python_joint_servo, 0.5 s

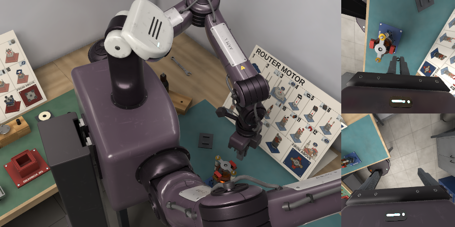R joints 4 141 -7 97 -81 50 96, 368 -492 458, 0 0 -100, 0 -100 0, 110. L joints 103 13 -109 107 -70 8 122, 391 -4 185, 0 -1 -100, 88 47 0, 9. Torso joints 856. Base. Camera -113 -636 1269, 25 61 -75, 92 -39 0
right.servo_j([0.076, 2.463, -0.121, 1.695, -1.416, 0.880, 1.675])
right.gripper.move(0.110)
left.servo_j([1.806, 0.222, -1.901, 1.872, -1.230, 0.132, 2.125])
left.gripper.move(0.009)
torso.move(0.856)
base.move(0.000, 0.000, 0.000)

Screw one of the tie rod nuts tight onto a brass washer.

right.servo_j([0.074, 2.462, -0.120, 1.694, -1.415, 0.879, 1.676])
left.servo_j([1.871, 0.241, -1.868, 1.974, -1.246, 0.176, 2.515])
left.gripper.move(0.000)
